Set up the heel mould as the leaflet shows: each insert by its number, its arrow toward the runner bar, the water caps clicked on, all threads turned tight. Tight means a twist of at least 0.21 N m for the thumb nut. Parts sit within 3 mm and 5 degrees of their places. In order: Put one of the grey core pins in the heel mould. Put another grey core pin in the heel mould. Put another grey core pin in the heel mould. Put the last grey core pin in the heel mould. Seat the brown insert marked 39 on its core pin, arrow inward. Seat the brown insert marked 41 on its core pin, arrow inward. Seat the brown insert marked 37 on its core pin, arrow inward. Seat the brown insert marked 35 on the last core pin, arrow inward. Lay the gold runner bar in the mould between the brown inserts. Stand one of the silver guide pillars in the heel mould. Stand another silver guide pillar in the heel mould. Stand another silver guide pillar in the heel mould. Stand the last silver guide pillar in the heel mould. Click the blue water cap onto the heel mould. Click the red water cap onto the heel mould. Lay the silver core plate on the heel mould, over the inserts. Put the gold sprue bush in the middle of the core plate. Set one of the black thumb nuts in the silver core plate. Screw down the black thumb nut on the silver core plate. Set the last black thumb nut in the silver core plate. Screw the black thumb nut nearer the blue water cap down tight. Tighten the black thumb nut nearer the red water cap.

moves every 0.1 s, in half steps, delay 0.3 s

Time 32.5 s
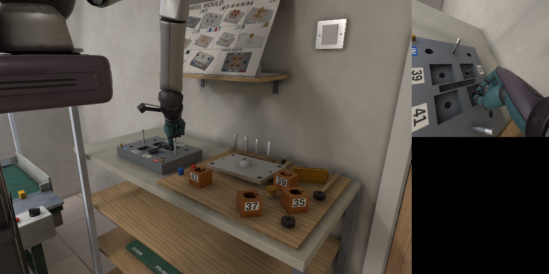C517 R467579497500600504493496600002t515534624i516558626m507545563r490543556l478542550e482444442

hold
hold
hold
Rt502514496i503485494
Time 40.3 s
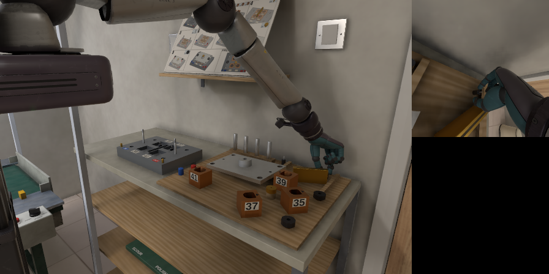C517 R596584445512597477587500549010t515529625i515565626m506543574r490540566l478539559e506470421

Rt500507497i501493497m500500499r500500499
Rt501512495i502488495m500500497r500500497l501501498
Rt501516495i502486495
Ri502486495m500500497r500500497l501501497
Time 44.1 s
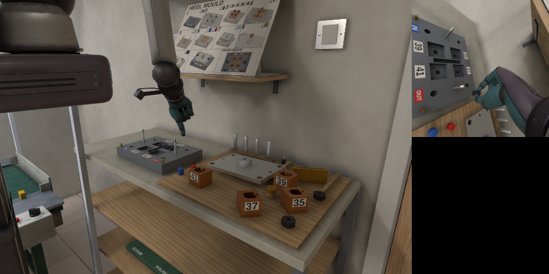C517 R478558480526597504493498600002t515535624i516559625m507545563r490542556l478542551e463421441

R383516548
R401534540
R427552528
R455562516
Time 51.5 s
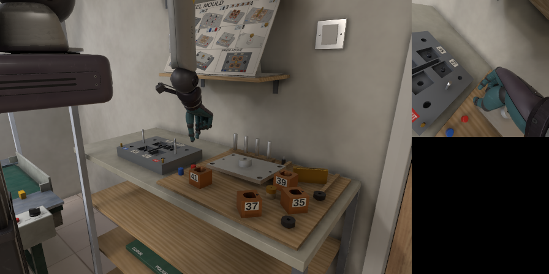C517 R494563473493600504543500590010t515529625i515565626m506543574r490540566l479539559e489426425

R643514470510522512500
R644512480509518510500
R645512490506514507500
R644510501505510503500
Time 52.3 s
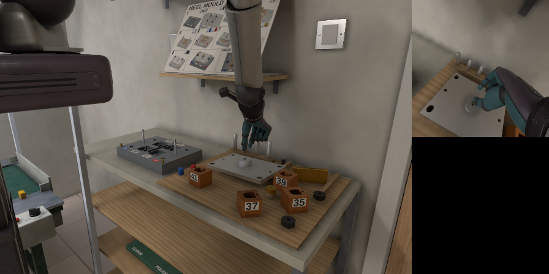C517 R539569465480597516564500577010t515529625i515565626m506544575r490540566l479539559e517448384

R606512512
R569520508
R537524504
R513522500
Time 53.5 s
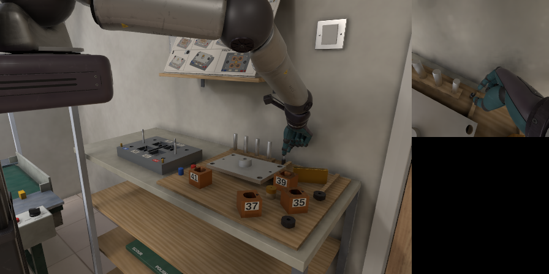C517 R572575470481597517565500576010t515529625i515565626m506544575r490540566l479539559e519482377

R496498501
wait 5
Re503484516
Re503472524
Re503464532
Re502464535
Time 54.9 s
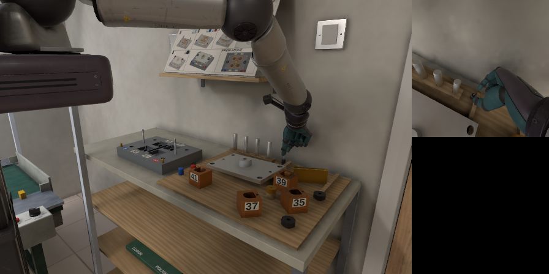C517 R571575471480597517565500576010t515529625i515565626m506544575r490540566l479539559e519477382

Re497474539
hold
hold
hold
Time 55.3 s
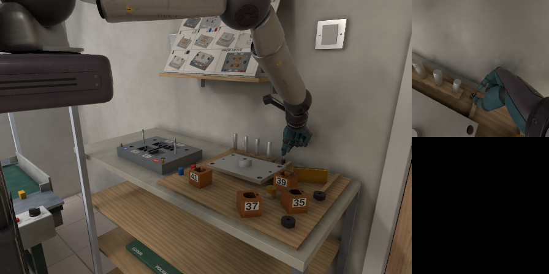C517 R571575471481597517565500576010t515529625i515565626m506544575r490540566l479539559e519472387

hold
hold
hold
hold
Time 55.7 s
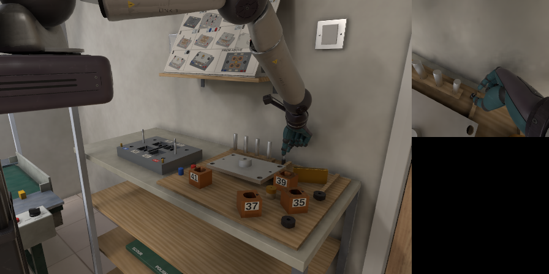C517 R571575471481597517565500576010t515529625i515565626m506544575r490540566l479539559e518469390

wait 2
R494520502t500499500i500501500
R490540503498502501500
R489552505
R491546505
R494530502500500500500
hold
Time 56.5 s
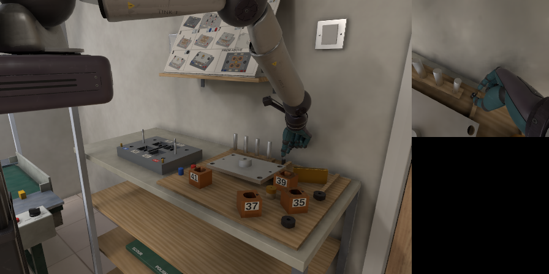C517 R571577471481597517565500576011t514529625i515565626m506544575r490540566l479539559e518471390

hold
hold
hold
Rt500507500i500494500
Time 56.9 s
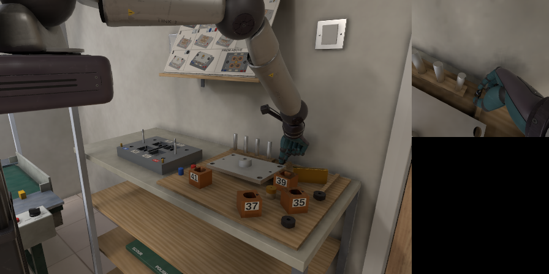C517 R570583471480597516566501575011t514528625i515566626m506544575r490540566l479539559e518476392

hold
Ri500494500
Rt501506500i501493500
Rt501504499i501496499
Rt501509497i501491497m500500498r500500498l500501499
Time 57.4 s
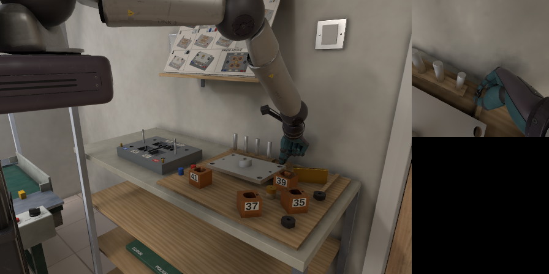C517 R570584471480597517566500575005t514533625i515562626m506544575r490540566l479539559e518476392

Rt501514494i502487494m500500497r500500497l501500497
Rt501516494i502485494
Rm500500497r500500497l501500497
Rm500500497r500500497l501500497
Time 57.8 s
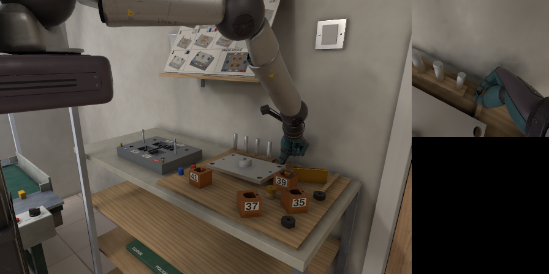C517 R570584471480597517566500575002t515534625i516559626m506544574r490540566l479539559e518476392

Rt502515495m500500497
Rm500500497r500500497l500500498
hold
Rm500500497r500501497l500501498
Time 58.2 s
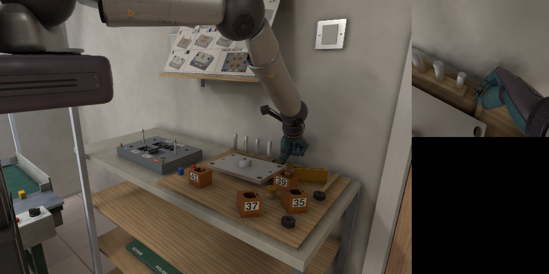C517 R570584471480597517566500575001t515535624i516559625m506544571r490540562l479539556e518476392

hold
R495482497m500500497r500501498l500501498
R488454495500498500500
R465434488500492500500m500500497r499501499l500501499
R429432478500484500500
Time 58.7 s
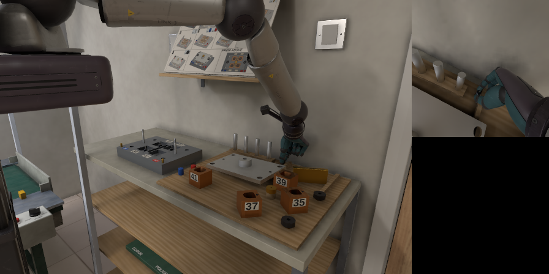C517 R570584471480597517566500575001t515535624i516559625m506544567r490541558l479540552e518476392

R395444469500478500500
R374456463500474500500m500501499r500501499l500501500
R365464459500472500500
R361468460502470499500
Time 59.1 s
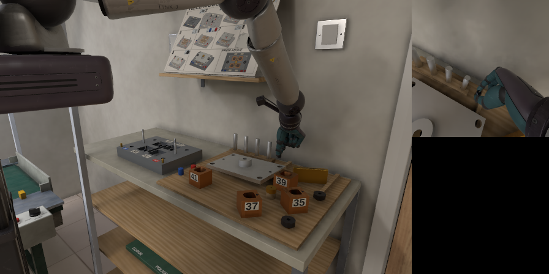C517 R563575469480597515562500579001t515535624i516559625m506544564r490542557l478541551e519467388

R361470460502470499500
R361470460500470500500
R359470463500470500500
R359472467501470502500
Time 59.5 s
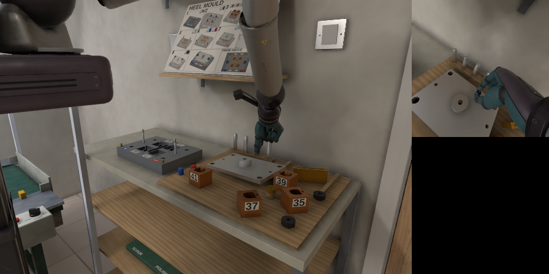C517 R542569462478597513549500587002t515535624i516559625m506545563r490543556l478542551e519456376

R357474474501470502500
R355478483501470502500
R355482495500470500500
R355486510500470500500
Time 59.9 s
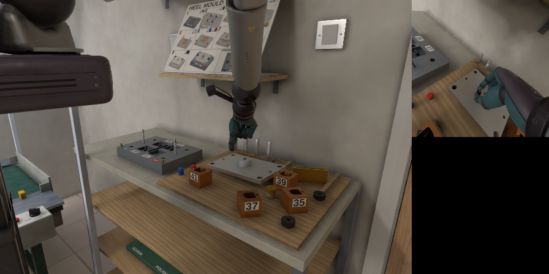C517 R520564456477597509534499594002t515535624i516559625m506545563r490543556l478542551e517450367

R357492526500472500500
R361498544500474500500
R368504562500476500500
R377510577502478499500
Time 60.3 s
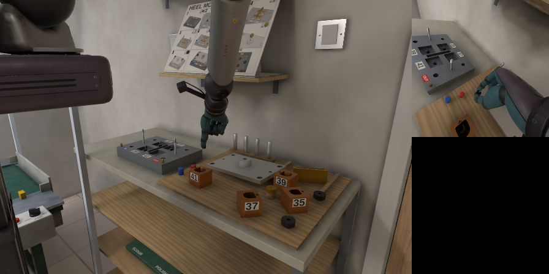C517 R497562455476597505518499598002t515535624i516559625m506545563r490543556l478542551e516446368

R385514589502480501500
R390516593502480499500
R398522591500482500500
R408534582500484500500
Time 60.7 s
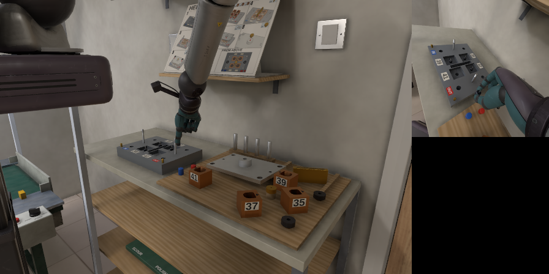C517 R476563465475597502505499600002t515535624i516559625m506545563r490543556l478542551e516445384

R429546563500488500500
R455558538e491568555
R478558517e500568527
R493550504
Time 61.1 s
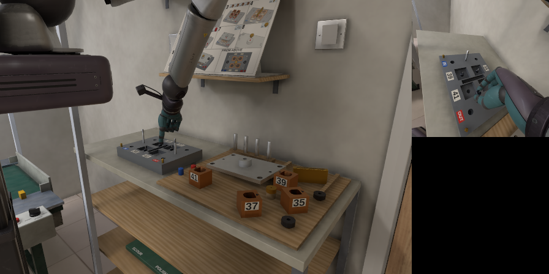C517 R460567479475597500495499600002t515535624i516559625m506545563r490543556l478542551e511449406

R498534501502500499500
R499522498
R499512498
R501506498
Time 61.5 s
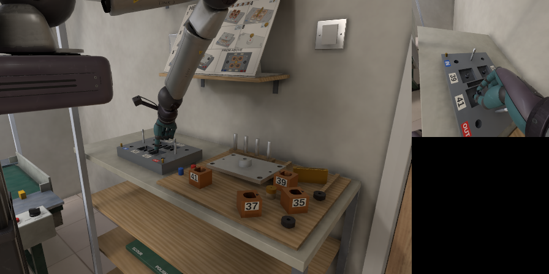C517 R456576483475597499493499600002t515535624i516559625m506545563r490543556l478542551e510458413

hold
hold
hold
hold
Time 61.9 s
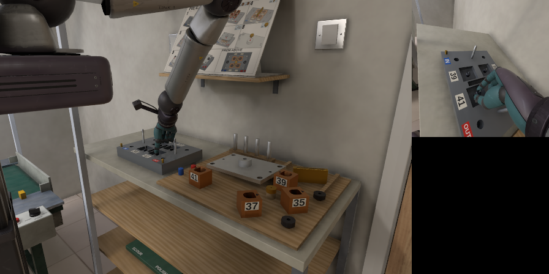C517 R455578483475597500493499600002t515535624i516559625m506545563r490543556l478542551e510462413

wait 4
R501500496
hold
hold
R499498498
hold
hold
hold
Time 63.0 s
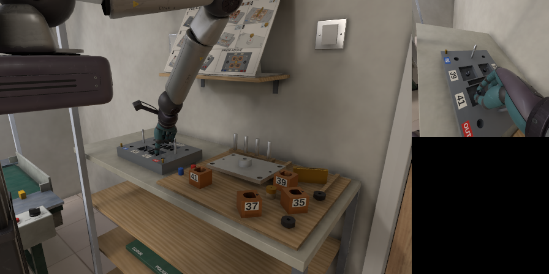C517 R456579483475597500493498600002t515535624i516559625m506545563r490543556l478542551e511462412

R499500496
R499502496
hold
R499504498
R499504498
R499506498
R499506498
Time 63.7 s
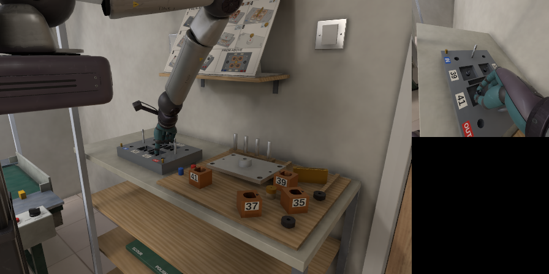C517 R456579483475597500493498600002t515535624i516559625m506545563r490543556l478542551e511463413

hold
hold
hold
R499504498
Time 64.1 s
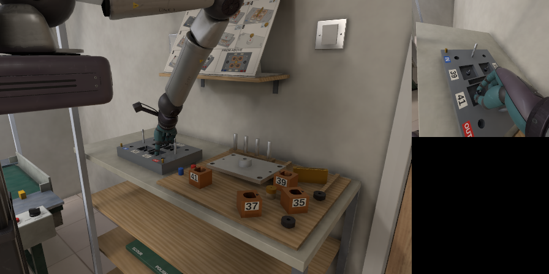C517 R456580483475597500493499600002t515535624i516559625m506545563r490543556l478542551e511464413

R499508498
hold
hold
hold
hold
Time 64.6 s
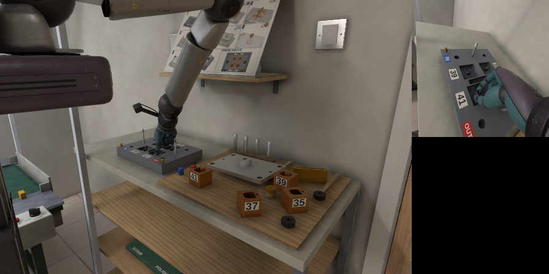C517 R456581483475597500493498600002t515535624i516559625m506545563r490543556l478542551e511465413

hold
Rt501508498i501492498
Rt499500500i500499500
Rt500498500i500502500
Rt500495500i500504499
hold
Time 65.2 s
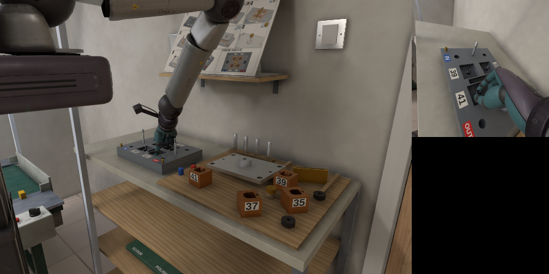C517 R456581483475597500493499600002t515535624i516559625m506545563r490543556l478542551e511465413

hold
Rt500496500
hold
Rt500496500
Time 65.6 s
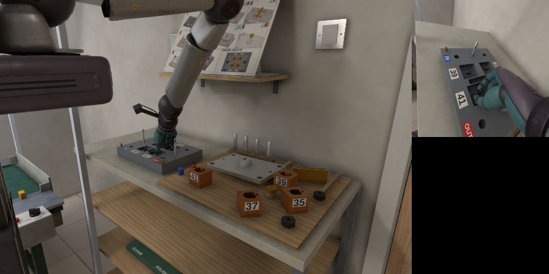C517 R456581483475597500493499600006t515533624i516563625m506545563r490543556l478542551e511465413

hold
R499490496t499497501
R499470496
R499454498t500499501m500500502r500499501l500499501
R499448498t500501500m500501504r500497503l500500503
R499460498m500499505r500498506l501498505
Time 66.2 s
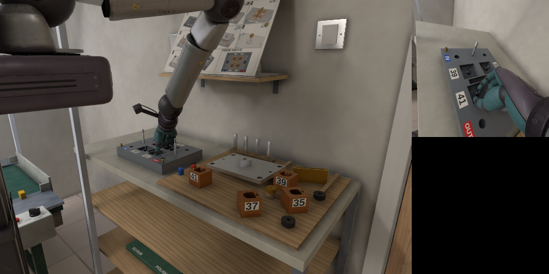C517 R456581483475597500493499600011t515528624i516564625m506545563r490543556l478542551e511465413

R499474498m500498508l500499503
R499488498t500501500r500500503l501498505
Rm500501503r500500502
Rm500500502r500500502l501499503
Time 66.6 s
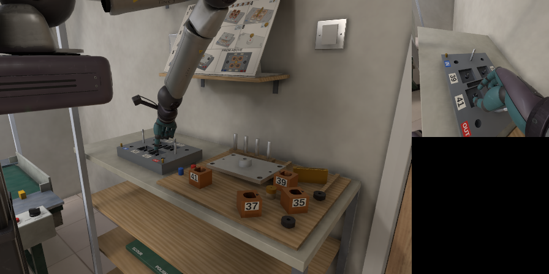C517 R456574483475597500493498600011t515528624i516564625m506545567r490540560l478540555e510458412

Rm500500502r500500502l500500502
Ri499500501m500500502r500500502
Rt500496501i500506502m500500505
Rt500483503i500519503m499505523
Rt500469501i503530501m497527544
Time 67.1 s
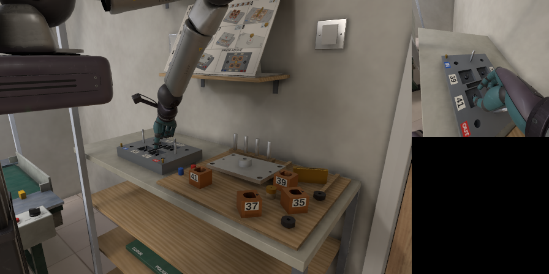C517 R456573483475597500493499600010t515529624i516564625m506543573r490540564l478539559e510457412

Rt500465498i506531498m498548546r500500501
Rt500474496i506523496m500556528
Ri506512497m503535509
Rm502520500
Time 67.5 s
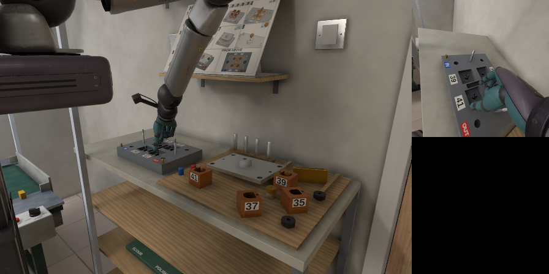C517 R456573483475597500493498600049t515508627i516589628m504556608r490540565l478539560e510457412

hold
hold
R520484490500512500500t500510501i500494501m500494500
R544474479499528498500t500516501i500488501m500488500
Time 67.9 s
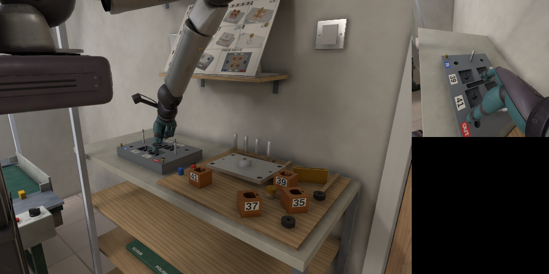C517 R456573483475597500493498600096t515488623i523605625m506603626r490540566l478539560e510457412

R579474464499548498500t500515501i500487501
R602486451499564498500t500512500i500489500m500489500
R619496446500574500500t500506500i500491500m500490500
R625502442500580500500i500497500m500495500e525504422
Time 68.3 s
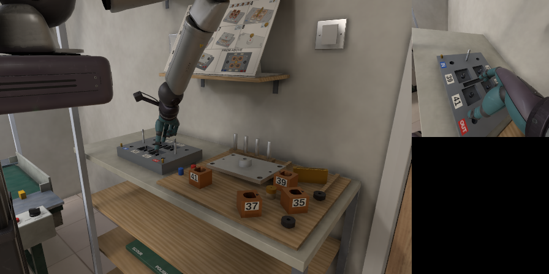C517 R460571481476597502501499600082t515500624i523596626m506597626r490540566l478539560e510455411

R626502441499580498500i500497500m500496500e520508427
R625504442498580499500t500505500i500500499m500499500l501500499
R626502441498582499500t500501500i500498500m500498500l501500500
R625504444498582499500t500505500m500497500r500500499l500500499
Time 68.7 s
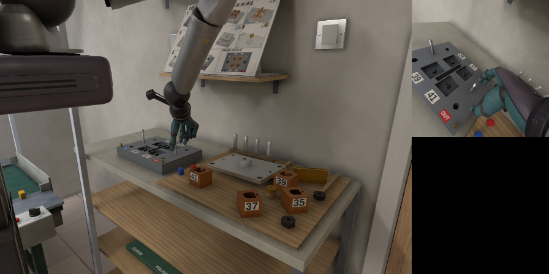C517 R479570474478597511541499591064t515508624i523587626m506588626r490540566l478539560e514452399

R627502443499582498500t500498500m500499500r500501500l500500501e506502465
R625502444499580498500e505504469
R625502444498580499500r500500501e504504478
R623502444498580499500e502504487
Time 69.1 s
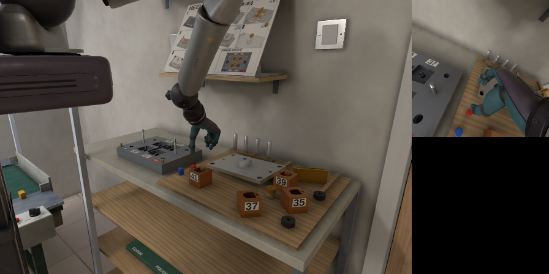C517 R499571466485597518577500564059t515511624i523585626m506585626r490540566l479539559e517453390

R623502444498582499500l500500499e501504496
R623502444498582499500e501506498
R620500441498580501500e501508498
R620498439498580501500e503512495
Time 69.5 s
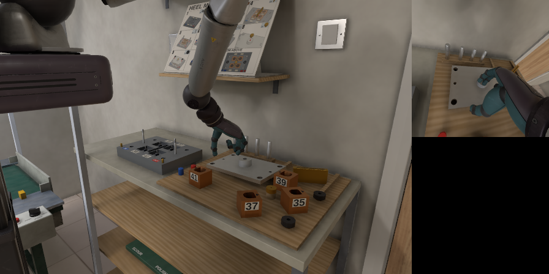C517 R521571457495597522597500524061t515509624i523585626m506585626r490540566l479539560e518453385

R614496435498580501500e503514495
R608492428498580501500e503516491
R593486414498578501500
R573480403498572501500
